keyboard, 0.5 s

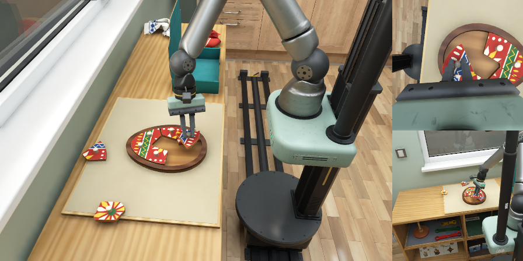R -22 656 714, 7 95 -32, -98 0 -19, 15. Base. Camera 739, 0 67 74, 100 0 0

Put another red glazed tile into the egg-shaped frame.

> d9 f17 s12 q12 x15
